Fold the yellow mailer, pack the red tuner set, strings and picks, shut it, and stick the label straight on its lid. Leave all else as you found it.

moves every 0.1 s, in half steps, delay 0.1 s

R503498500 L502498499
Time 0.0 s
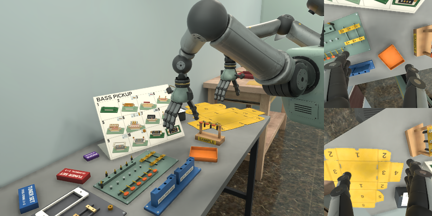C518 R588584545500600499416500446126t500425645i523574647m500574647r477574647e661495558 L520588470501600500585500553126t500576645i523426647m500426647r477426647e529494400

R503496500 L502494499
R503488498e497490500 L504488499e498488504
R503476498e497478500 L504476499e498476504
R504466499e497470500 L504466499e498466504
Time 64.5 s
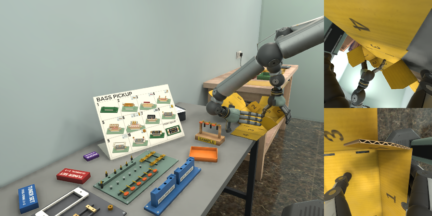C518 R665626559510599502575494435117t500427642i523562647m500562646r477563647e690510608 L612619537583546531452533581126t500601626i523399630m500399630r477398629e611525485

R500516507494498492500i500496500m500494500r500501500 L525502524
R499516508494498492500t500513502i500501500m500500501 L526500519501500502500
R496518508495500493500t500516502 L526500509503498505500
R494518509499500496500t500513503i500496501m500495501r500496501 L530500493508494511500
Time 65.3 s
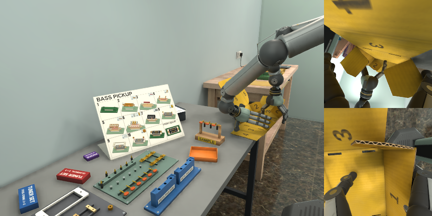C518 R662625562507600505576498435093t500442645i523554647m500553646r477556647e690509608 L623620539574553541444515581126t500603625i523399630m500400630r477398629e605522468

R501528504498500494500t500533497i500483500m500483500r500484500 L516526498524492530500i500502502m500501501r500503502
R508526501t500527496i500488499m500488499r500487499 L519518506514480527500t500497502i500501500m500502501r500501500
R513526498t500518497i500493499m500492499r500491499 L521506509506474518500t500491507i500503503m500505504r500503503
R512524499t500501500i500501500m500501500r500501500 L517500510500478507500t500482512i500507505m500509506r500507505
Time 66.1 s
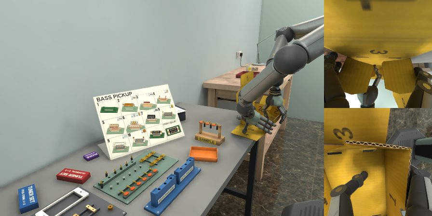C518 R663626561507600505576498435064t500466643i523548647m500548647r477548647e690509608 L627624540551562560429490570126t500587636i523409637m500412638r477403633e608525443

R507518503t500482502i500497500m500497500r500497500 L499492506t500479509i500515505m500516506r500525511
R508518501t500476502i500506500m500506500r500506500 L497492507499500498500t500479509i500515505m500518507r500522509
R508518501t500469501i500510500m500510500r500510500 L497492507499500498500t500486507i500509504m500514506r500512505
Rt500464499i500511499m500511499r500511499 L499492506t500492504i500506503m500510505r500504502
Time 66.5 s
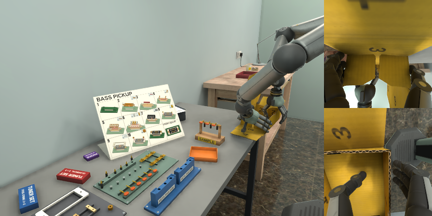C518 R663626561506600506576499435066t500462643i523545647m500545647r477545647e690510608 L625623541552562559429493570126t500580641i523419641m500420641r477419640e607525444

Rt500463497 L499492506499500498500t500498501i500502501m500505502r500499500
R499520508t500464496 L502494503t500502499i500499500m500502501r500496499
Rt500469495i500502500m500502500r500502500 L506496501t500503499i500497499m500499500r500494498
L504498499t500503499i500495498m500499500r500494497
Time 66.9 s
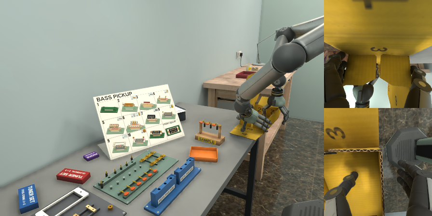C518 R663626560505600506576500435099t500437644i523554646m500554646r477554646e690510608 L625622541552562559429494570126t500584639i523420642m500420642r477416640e607524444

Rt500489496 Lt500502499i500494497m500498499r500497498
Rt500497499 Lt500501499i500495497m500495497r500501500
Rt500503501 Lt500501499i500496497r500501500
Rt500507503 Lm500496498
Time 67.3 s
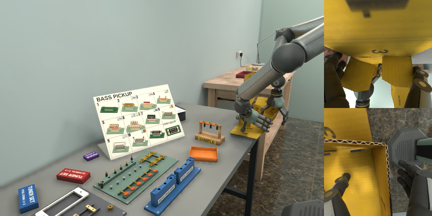C518 R663627561505600506576500435112t500425641i523555647m500555646r477555646e690510608 L625622541552562559428494569126t500589636i523414639m500417641r477412638e607524444

Rt500511503 Li500498499
Rt500514504 L503498500
Rt500517504
Rt500519504 L504496502501500502500
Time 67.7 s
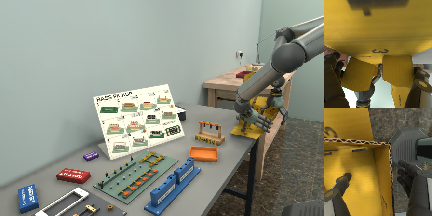C518 R663627561505600507576501435109t500428641i523555647m500555646r477555646e689510608 L625623541552562559428494570126t500590636i523411637m500414639r477412637e607524444

Rt500521504 L503496505501498502500
Rt500523504 L504496509501496502500
Rt500524504 L504496512501494502500
Rt500526504 L503496515501494502500r500503502
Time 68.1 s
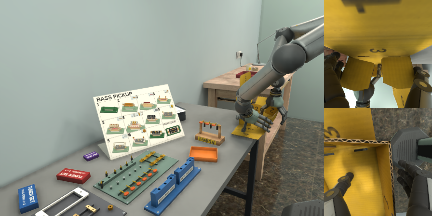C518 R662627562505600507576501435104t500433643i523555647m500555646r477555646e689510608 L625623541551562560427494568126t500590636i523411637m500414639r477410636e607525443

Rt500526503 L503496515501496502500i500501500r500505503
Rt500526503 L505494514501496502500t500499501i500502501m500501500
Rt500526502 L505494514t500498501i500505502m500502501r500508505
Rt500524502 Lt500497501i500506503m500504501r500509505
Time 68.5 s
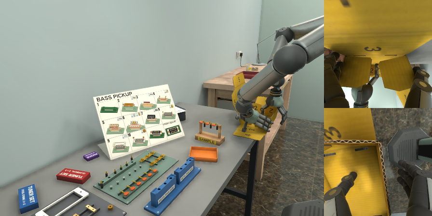C518 R662626562504600508575502434096t500441644i523555647m500555646r477555646e690510608 L625623542549562562425494566126t500590636i523411637m500414639r477408635e608525443

Rt500522501 Lt500498501m500504502
Rt500521501 Lt500498501i500506503m500505502
Rt500520501 Lt500497502i500509505m500506504r500511506
Lt500496503i500510505m500507504
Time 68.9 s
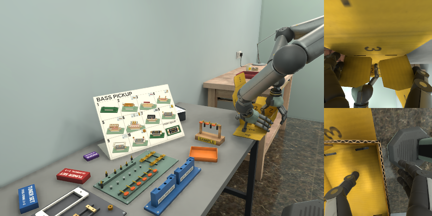C518 R662626562504600508575502434092t500445645i523555647m500555646r477555646e690510608 L625623542549562561425494566126t500588636i523412637m500415639r477409635e608525443

Rt500519501 L504494512
Lt500497502i500508504r500509505
Lt500499501i500506504m500504502r500505504
Rt500518501 Lt500500499i500503502m500503501r500504502
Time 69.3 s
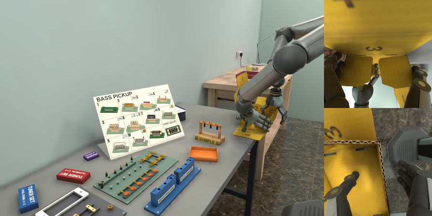C518 R662626562504600508575502434092t500445645i523555647m500555646r477555646e690510608 L625623542549562561426493566126t500587638i523414639m500417641r477410636e608525443

Lt500501499i500501501m500501500r500503502
L507496513500494500500t500502499i500501500m500500499
L509494509r500505503
Rt500517501 L510494507t500500501i500504502m500503502r500507504
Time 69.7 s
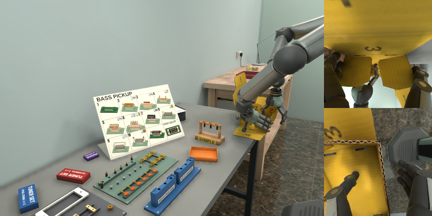C518 R662626562504600508575502434092t500445645i523555647m500555646r477555646e690510608 L625623542549562562425493566126t500589637i523412638m500415639r477408635e608525443

L512496506500494500500t500499500r500505503
L512494506i500503502m500502502
L509494509t500499500i500501501m500501501r500504503
Rt500514500 Lr500505503
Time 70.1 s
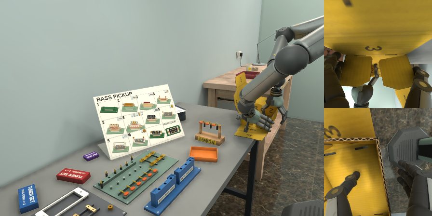C518 R662626562504600508575502434090t500447645i523555647m500555646r477555646e690510608 L627623542548562562424494565126t500589636i523413638m500415640r477409635e608525441

Rt500512500 Lt500499501i500503501m500503501r500506504
Li500504502r500507504
R513516493t500510501 Lm500504502r500506504
R513512493t500504501i500498500m500498500r500498500 Lt500498501i500504502m500504502r500507504
R514504492t500502500 Lt500495502i500507503m500507503r500509505
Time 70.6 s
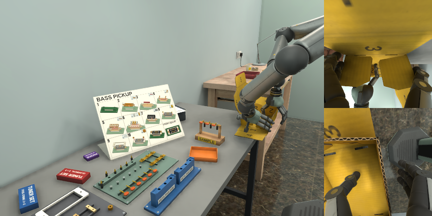C518 R662626562504600508575502434090t500447645i523555647m500555646r477555646e690510608 L627623542548562562424494564126t500589636i523413638m500416640r477409636e608525441

R513494493i500498500m500497500r500497500 Lt500495503i500508504m500508504r500510505
R509482496t500502500m500499500r500499500 L503496508501496502500t500495503i500508504m500509504r500510505
R506470501t500508501i500496501m500496501r500496501 Lt500493504i500508504m500508504r500508504
R501464502498496497500t500518500i500490501m500490501r500490501 Lt500494503i500505502m500504502r500503502
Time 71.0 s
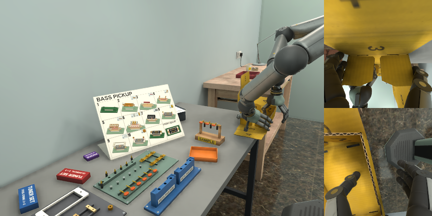C518 R664624561507600505576498435087t500448645i523553647m500553646r477553646e690509609 L627622543547562563423493564126t500587637i523418641m500421643r477415639e608526441

R498462504498494497500t500497500i500499500m500499500r500499500 Lt500494503i500504502
R497462507498494497500t500497500i500499500m500498500r500498500 Lt500494504i500504503m500503502r500502502
R499460508498494497500t500496499i500498499m500498499r500498499 L503500500t500497503i500501502m500501501r500501502
R499460513498492497500m500496500r500496500 Lt500498502i500501501m500500501r500501501
